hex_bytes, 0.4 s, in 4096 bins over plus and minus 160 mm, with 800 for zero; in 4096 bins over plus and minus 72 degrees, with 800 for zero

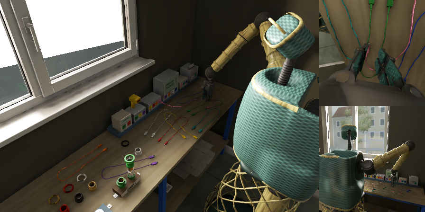R 392 1062 1557, 0 100 0, -40 0 92, 30. Camera 1162, 0 59 81, 100 -1 0

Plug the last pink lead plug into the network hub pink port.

6C57A88F38038087AFBB8
